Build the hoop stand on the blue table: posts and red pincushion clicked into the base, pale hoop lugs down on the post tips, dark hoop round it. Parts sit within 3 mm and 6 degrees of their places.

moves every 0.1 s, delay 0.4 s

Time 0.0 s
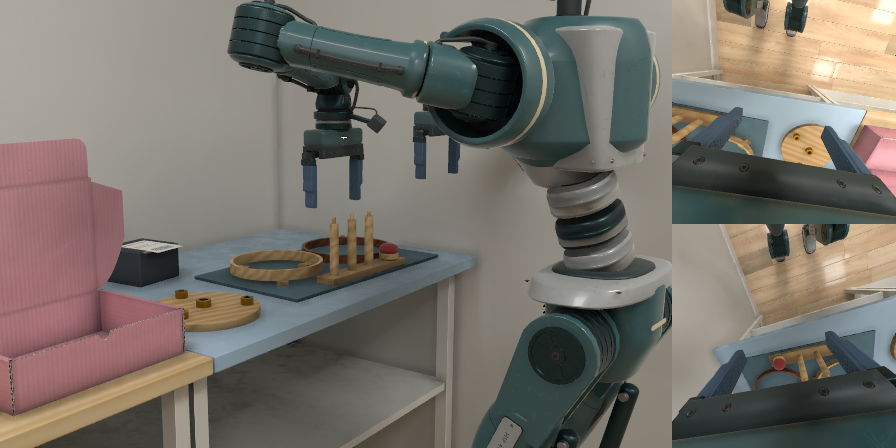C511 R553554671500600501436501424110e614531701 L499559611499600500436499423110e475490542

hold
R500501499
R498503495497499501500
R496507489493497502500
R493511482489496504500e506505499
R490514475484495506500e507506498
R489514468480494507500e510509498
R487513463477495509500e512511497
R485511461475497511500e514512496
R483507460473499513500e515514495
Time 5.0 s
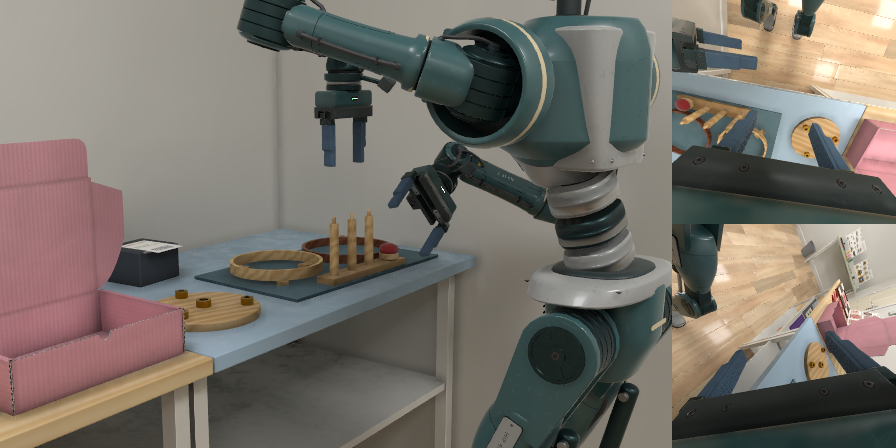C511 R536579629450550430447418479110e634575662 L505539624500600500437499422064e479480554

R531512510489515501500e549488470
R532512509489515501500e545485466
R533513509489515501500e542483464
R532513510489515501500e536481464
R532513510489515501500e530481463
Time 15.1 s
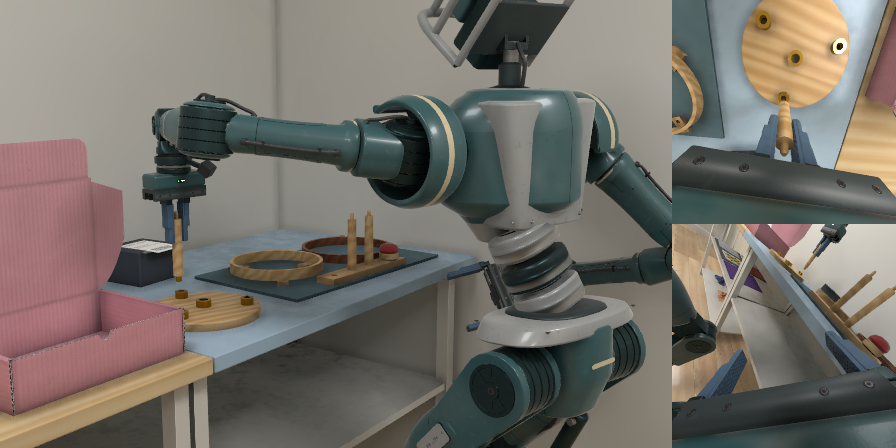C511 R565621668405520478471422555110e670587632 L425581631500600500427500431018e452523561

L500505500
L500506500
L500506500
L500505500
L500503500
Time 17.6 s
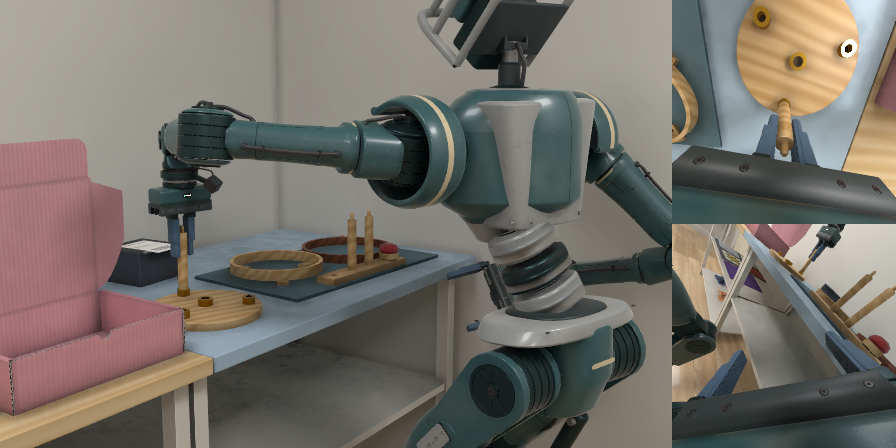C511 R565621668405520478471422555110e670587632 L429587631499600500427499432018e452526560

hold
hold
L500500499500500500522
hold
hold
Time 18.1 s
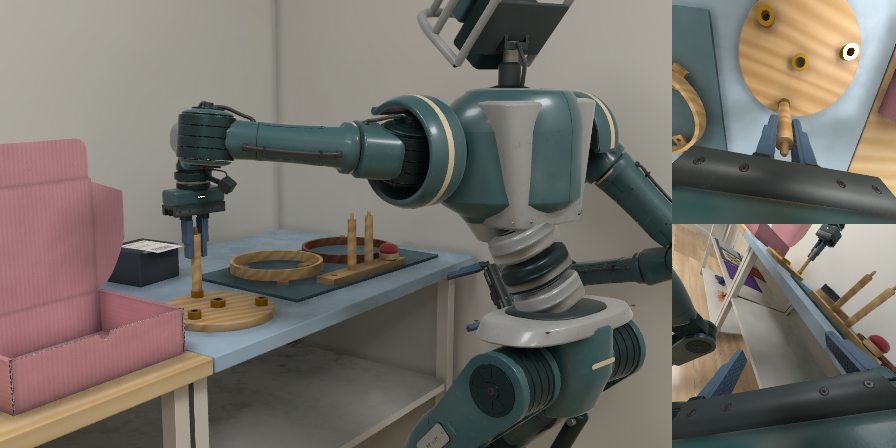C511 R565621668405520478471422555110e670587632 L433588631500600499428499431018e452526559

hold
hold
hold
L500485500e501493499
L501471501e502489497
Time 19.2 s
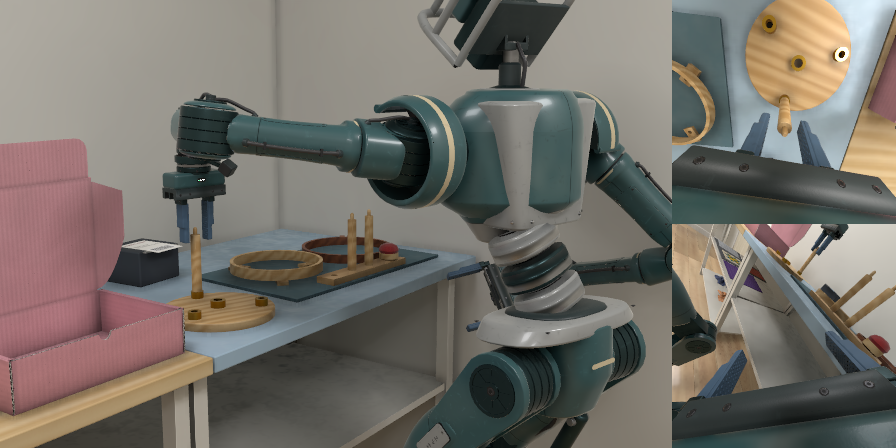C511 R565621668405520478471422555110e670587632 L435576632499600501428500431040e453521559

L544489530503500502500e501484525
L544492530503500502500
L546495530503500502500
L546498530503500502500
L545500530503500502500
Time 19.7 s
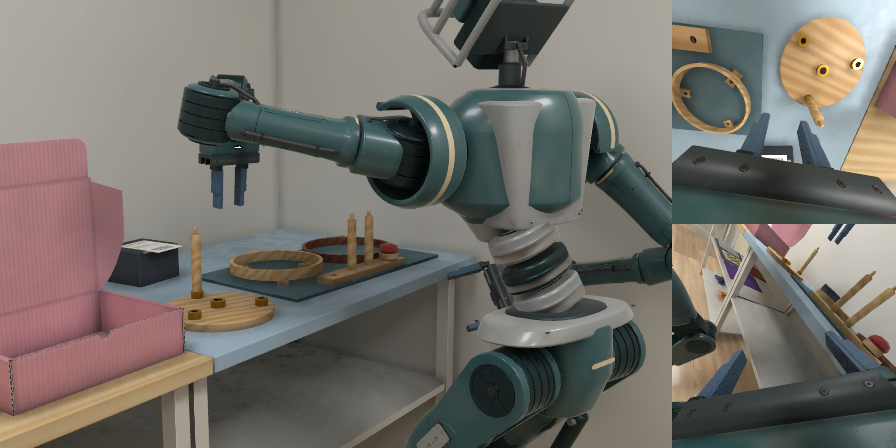C511 R565621668405520478471422555110e670587632 L453564644493600505428499430040e452515569

L545501530503500502500
L545503529503500502500e513487541
L546504530503500503500
L545506530504499503500
L544509529504499502500
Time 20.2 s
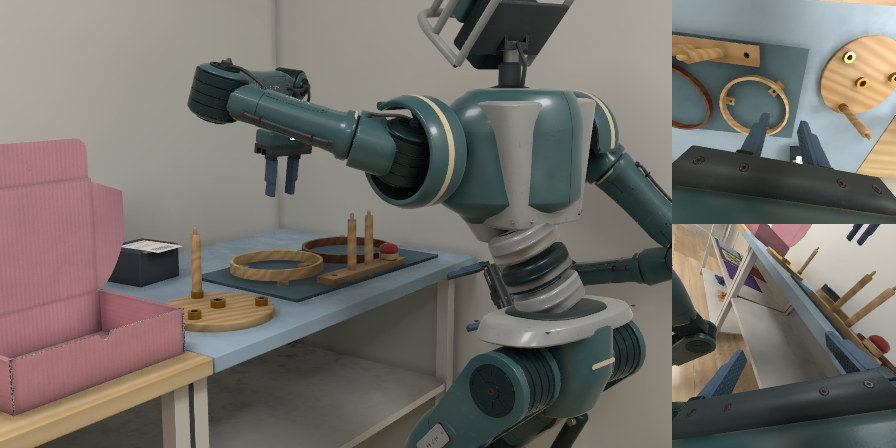C511 R565621668405520478471422555110e670587632 L476562661488599510429499430040e455508589

L538510525503500501500
L529511519502500501500
L518515511502500501500
L508518506
L502512502e502502504
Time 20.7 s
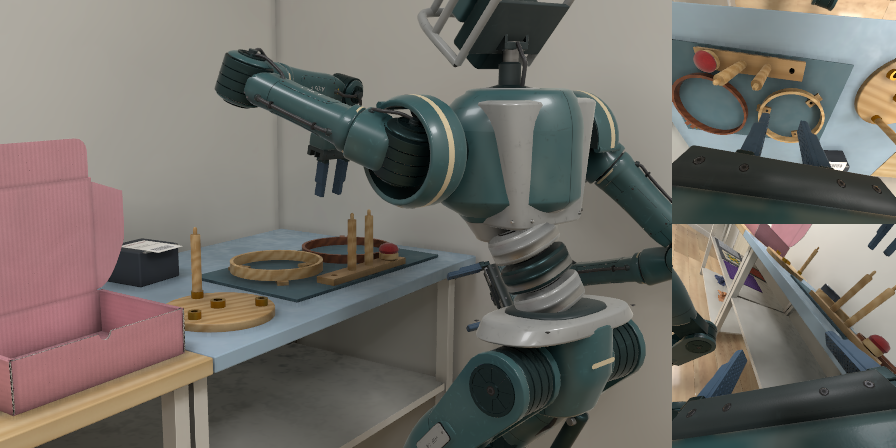C511 R565621668405520478471422555110e670587632 L500566677483597516429499429040e465504612

hold
L500500499
hold
L500502500
L501513500
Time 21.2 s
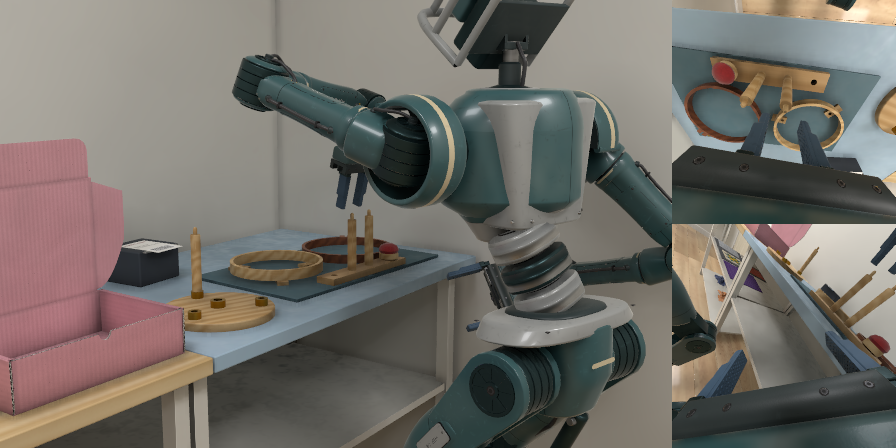C511 R565621668405520478471422555110e670587632 L506572682481597518429499429040e468506617

L502525499500501501500
L501532499
L500531499500500500500
L500526499
L500519500
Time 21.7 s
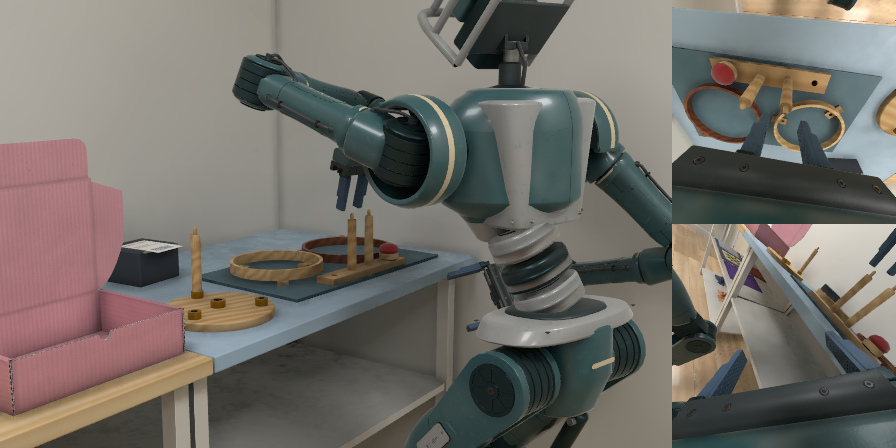C511 R565621668405520478471422555110e670587632 L506576682481597518429499429040e467508619

L501510500
hold
hold
hold
L499500500500500500460
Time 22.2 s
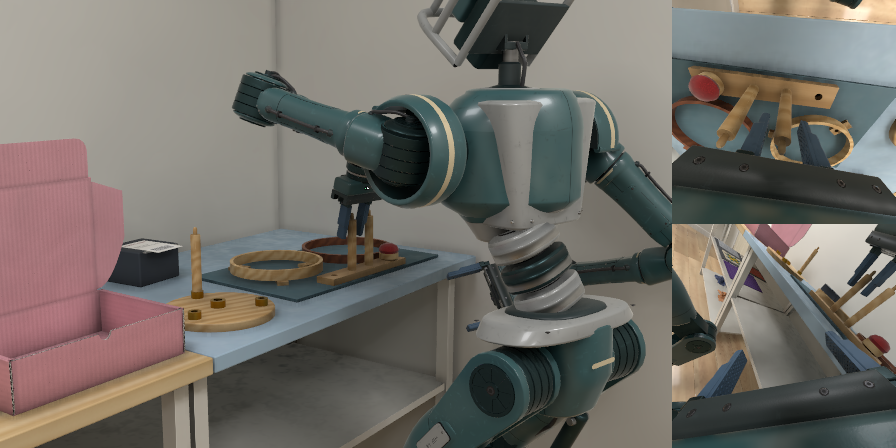C511 R565621668405520478471422555110e670587632 L507589682481597518429499430040e467514621

hold
L500500500
hold
hold
hold
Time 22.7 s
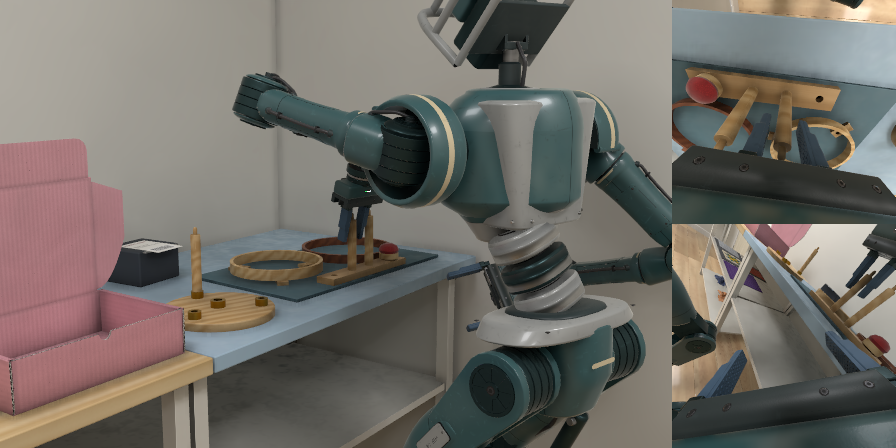C511 R565621668405520478471422555110e670587632 L506590681481597518429499430028e467514621

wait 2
L499489499
L497479497
L490480489
L482486480
L472489470e481493463
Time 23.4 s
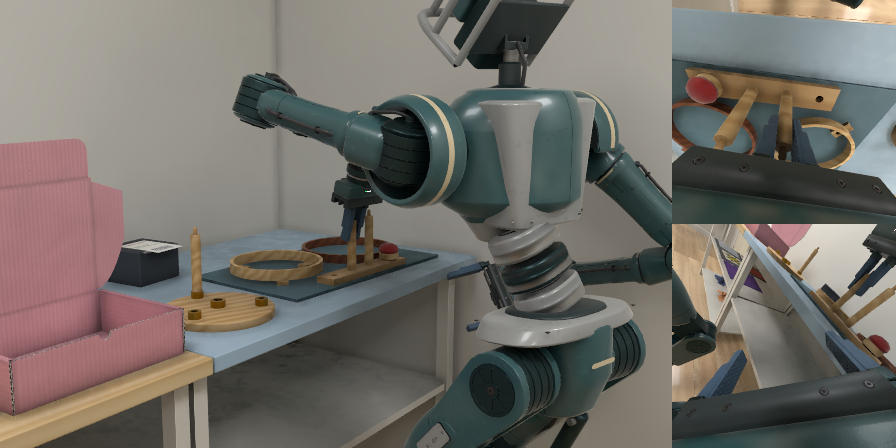C511 R565621668405520478471422555110e670587632 L507589681481597518429499430018e467514620

L467490463e478493452
L465491460
L463493459
L463495459499499500500
L463495459
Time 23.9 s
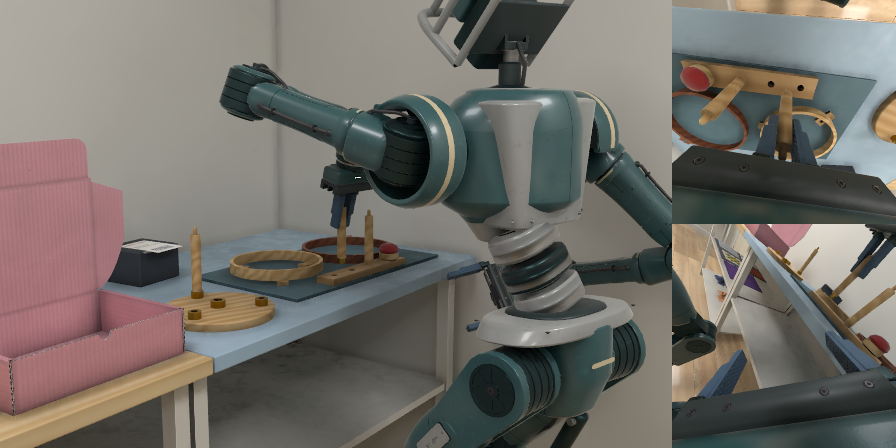C511 R565621668405520478471422555110e670587632 L498580671481597518429500430018e459509604

L464495460e495510440
L464496460500499501500e500512440
L464497460
L463497458
L463497459
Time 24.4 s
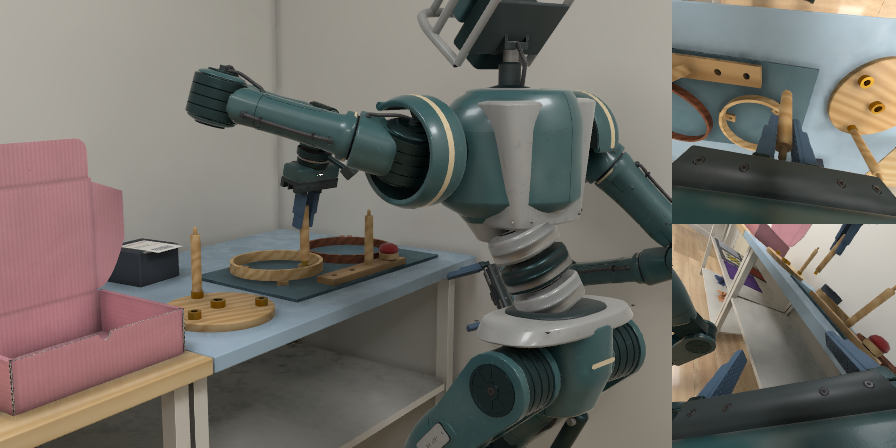C511 R565621668405520478471422555110e670587632 L479577649482597518429500429018e452513571

L463498459
L463499459499499501500
L463499459
L463500459
L464502460500499500500
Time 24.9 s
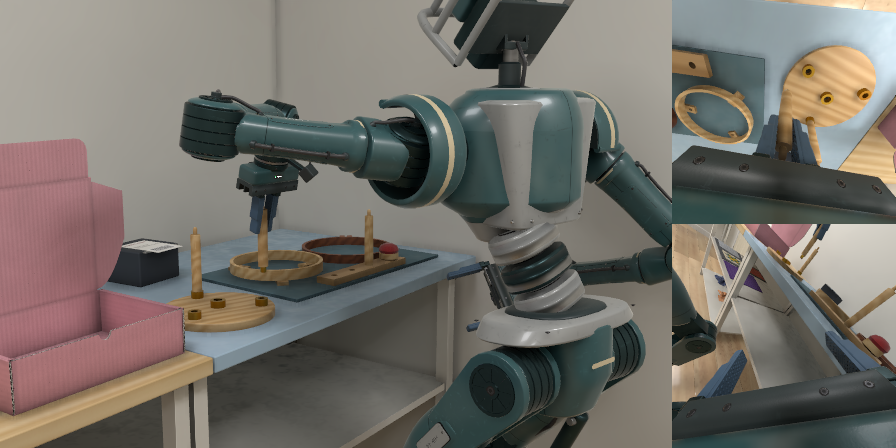C511 R565621668405520478471422555110e670587632 L461575627482597518430500429018e459526540

L469505465e520522478
L476507473
L484512483
L491516491
L497511497
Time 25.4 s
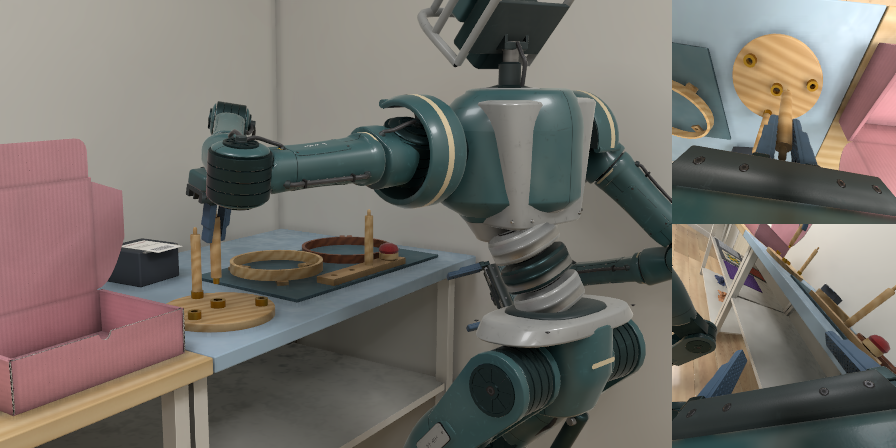C511 R565621668405520478471422555110e670587632 L442576604482597518431500428018e471539523

hold
hold
hold
L502502501
L504505501
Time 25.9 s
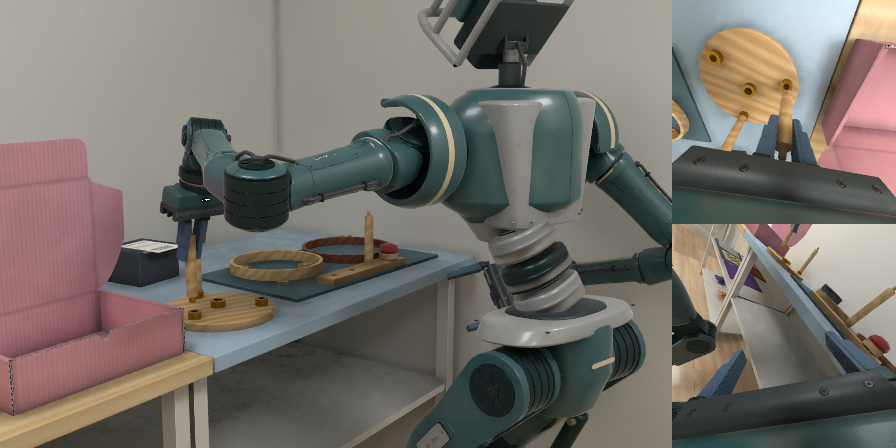C511 R565621668405520478471422555110e670587632 L436582598481597518431500428018e474542520

L503506501
L501505500
L500505500
L500506500
L500506500
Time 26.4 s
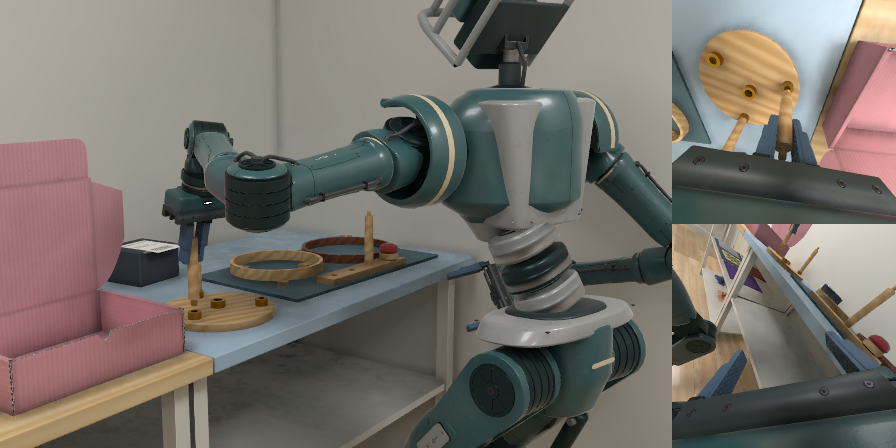C511 R565621668405520478471422555110e670587632 L438583598481597518431500428018e474542520

L500505500
L500504500
hold
hold
hold
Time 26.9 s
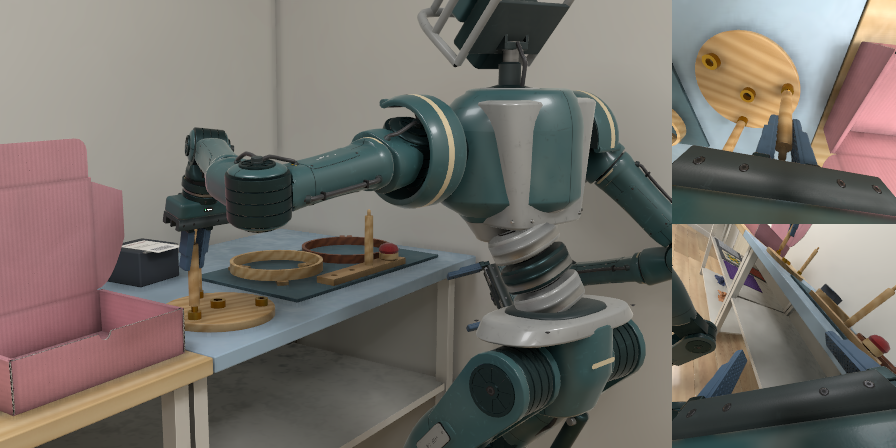C511 R565621668405520478471422555110e670587632 L438586598481597517431500428018e475542520

L500504500
L500508500
L500511500
L501513500
L500514500
L501511499
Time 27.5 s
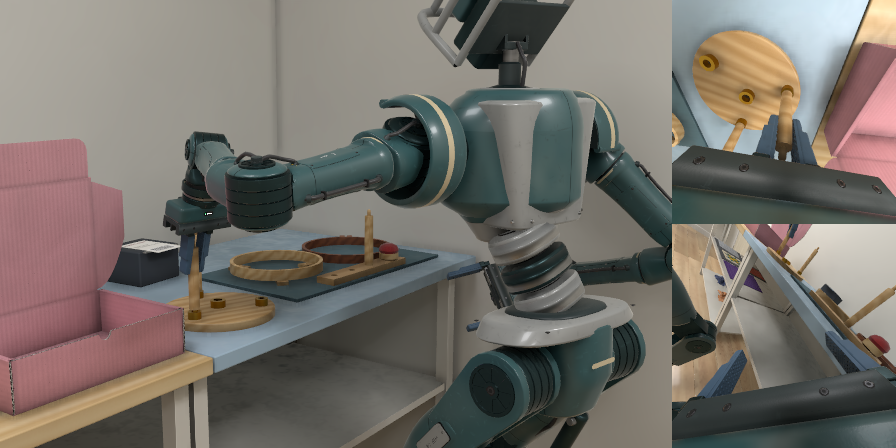C511 R565621668405520478471422555110e670587632 L437588598481597518431500428018e475542519

L501502499
L502494499
L502493500
hold
L500496501
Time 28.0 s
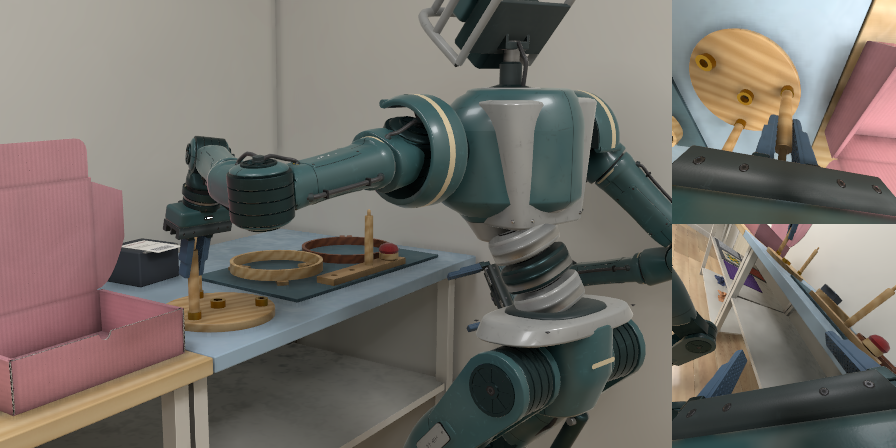C511 R565621668405520478471422555110e670587632 L437589598480596518431500428018e475542519

hold
hold
hold
L500499500
L500502501
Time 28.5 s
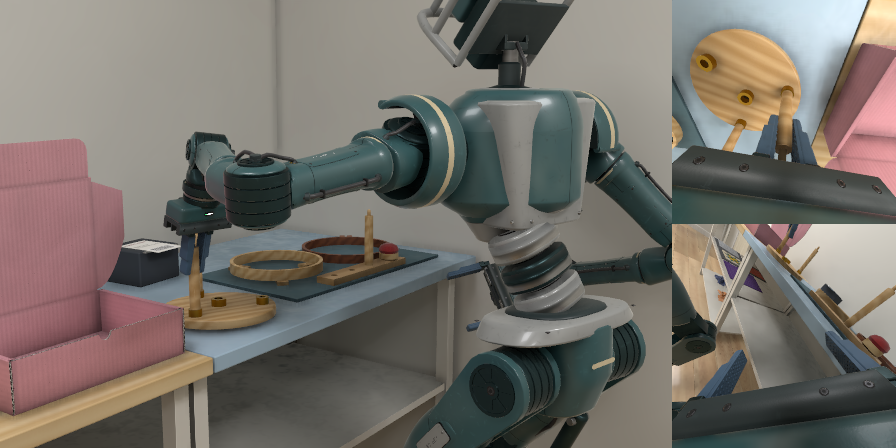C511 R565621668405520478471422555110e670587632 L438587598481597516431499428018e474541520

L500505501502500500500
hold
hold
L500500500
hold
L500500500500500500522
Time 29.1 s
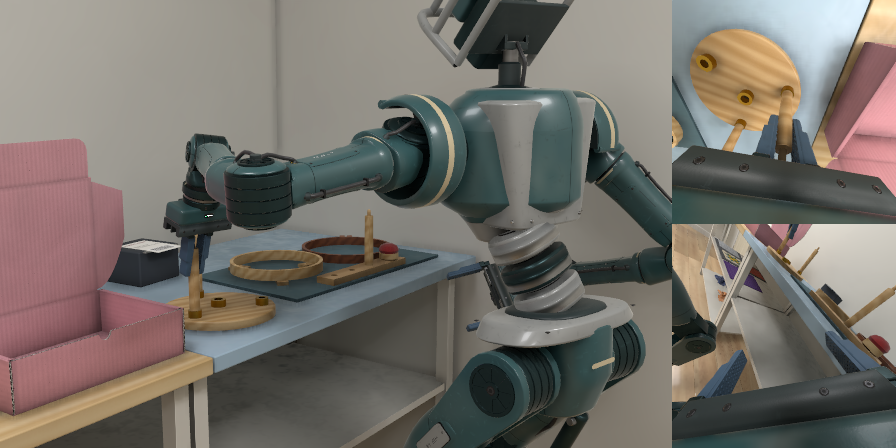C511 R565621668405520478471422555110e670587632 L437589598481596518431500428018e475542519

hold
hold
hold
hold
hold
hold
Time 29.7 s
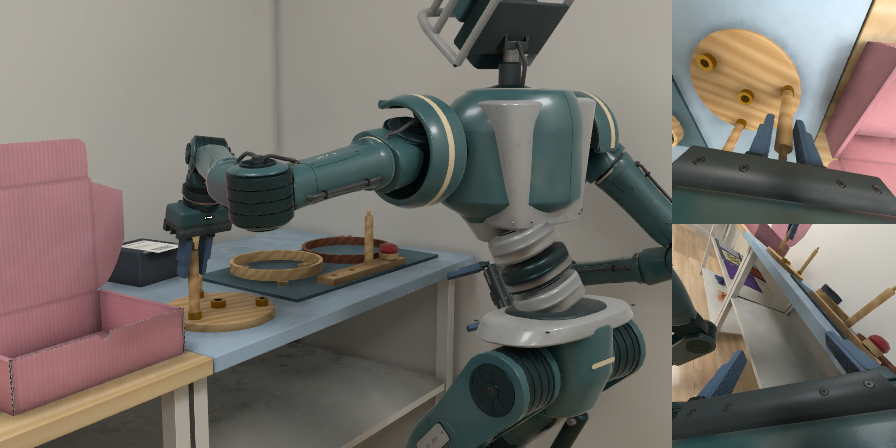C511 R565621668405520478471422555110e670587632 L437589598481596518431500428037e475542519

hold
L500485500e498503503
L501470501
L504460504500499499500
L509458509499498499500
L516461518498498498500
L524466527498498497500
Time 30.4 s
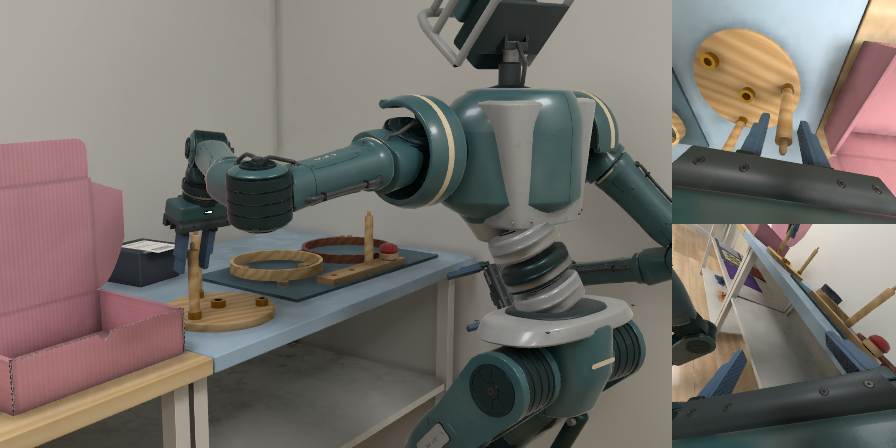C511 R565621668405520478471422555110e670587632 L437583599481596518431500428040e474542520

L530474534498498497500
L533481537498498498500
L535487539498498498500
L536490539498498497500e484465541
L536493540498498497500e487465544
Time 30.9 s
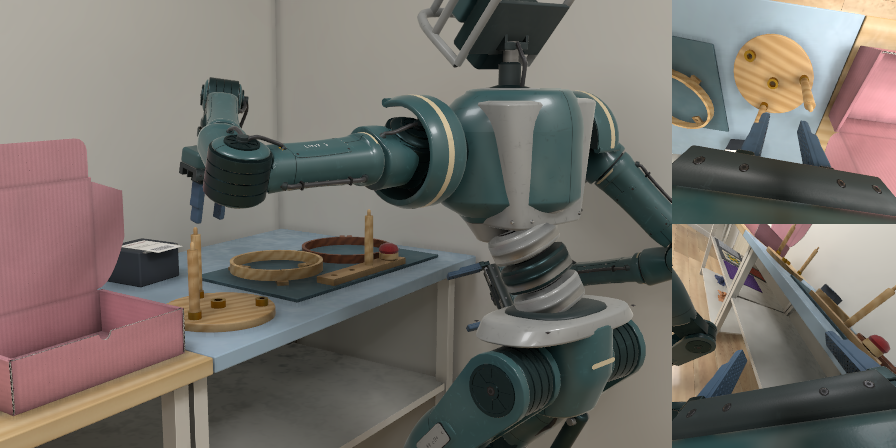C511 R565621668405520478471422555110e670587632 L447563610483597515434500425040e464532530

L536495541499498497500e490469547
L537499541499498497500e493473550
L536499540498498497500e497475552
L537501541498498497500e501477554
L537502541499498497500
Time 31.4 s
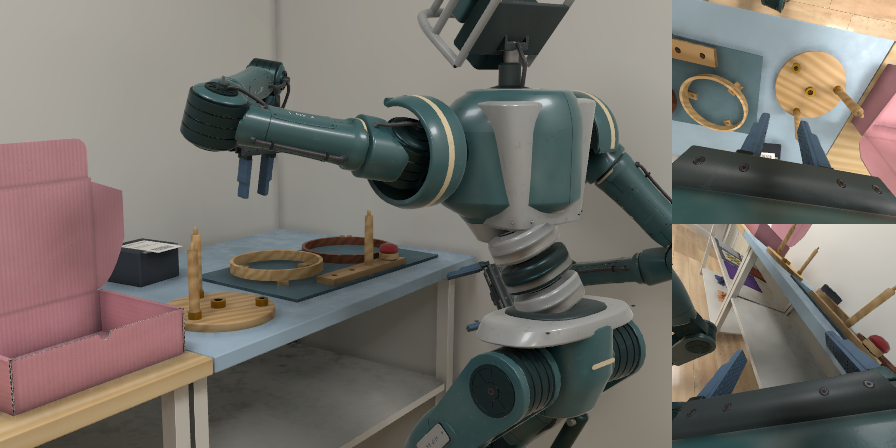C511 R565621668405520478471422555110e670587632 L465558631487599511437500423040e455514553

L536503540499498497500
L536504540499498497500
L536506541499498497500e516490553
L536507541499498498500
L536507540499498498500
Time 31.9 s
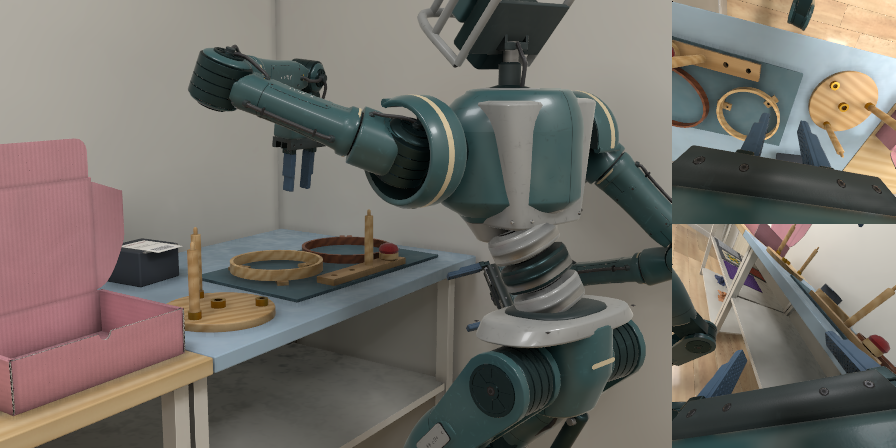C511 R565621668405520478471422555110e670587632 L484558653491599507440500420040e456503583

L536508540498498497500
L535510540499498497500
L534512539499498498500
L530513534499498498500e527507537
L524514527e522507527
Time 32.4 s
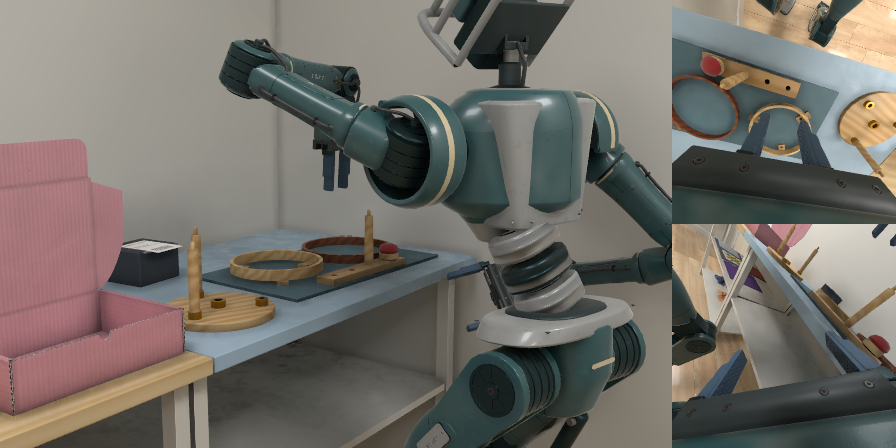C511 R565621668405520478471422555110e670587632 L503562675495600503443499418040e466501611

L514516517500499499500e513509517
L506517508e505509509
L501512503e500506503
Le499501500
L500500500
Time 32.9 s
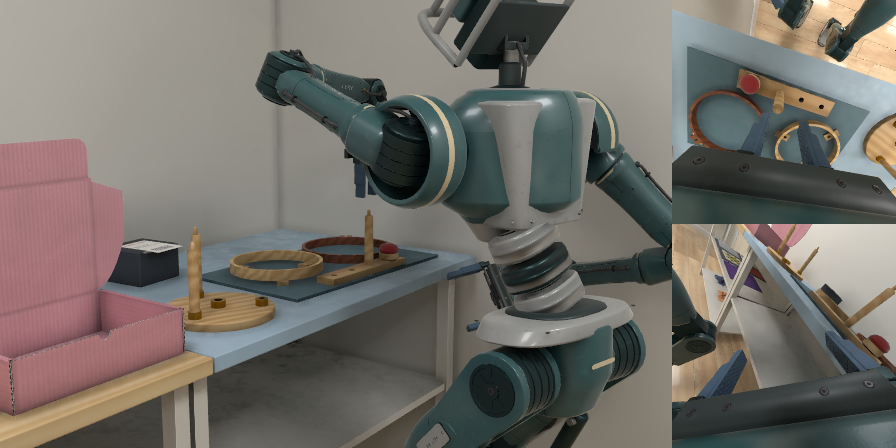C511 R565621668405520478471422555110e670587632 L517569691498600500446499416040e478505629

hold
L500502500
L499512500
L498524500
L499532500
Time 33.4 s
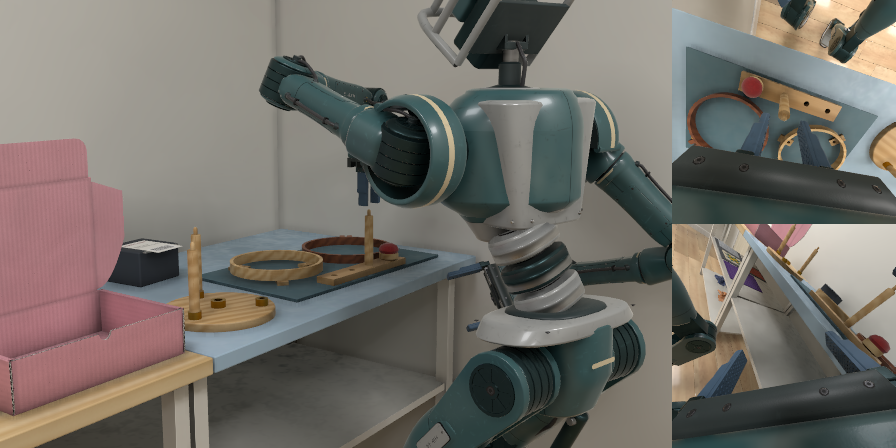C511 R565621668405520478471422555110e670587632 L517572692498600500446499416040e478507630

L500532500
L500526500
L500518500
L500510500
hold
